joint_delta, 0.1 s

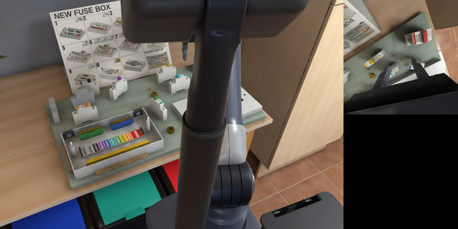R joints 17 48 50 0 82 -9, 615 -169 132, -1 0 -100, -13 -99 0, 59. Torso joints 523. Camera -290 292 806, 66 -28 -70, -36 -93 3

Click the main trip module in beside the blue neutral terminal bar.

R537574378499543482500
